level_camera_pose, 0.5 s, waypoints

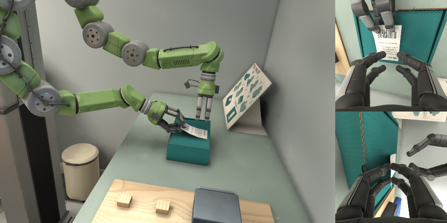R 90 455 890, 91 42 -4, 42 -91 -1, 0, tips 18 -6 146, 18 5 147, -18 5 146, -18 -6 146. L 171 419 903, -4 98 -19, 15 20 97, 23, tips 19 20 147, 18 -19 147, -18 -20 147, -18 20 147. Base. Camera 1381, 3 41 91, 100 -7 0
R522614472591542496542409499000t500500500i500500500m500500500r500500500 L543605476496598481515520597023t500500500i500500500m500500500r500500500 B500500500

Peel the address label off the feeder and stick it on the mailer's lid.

R522614473591542497542409499000t500510495i500483492m500484492r500514493 L539617465497598481516519597024
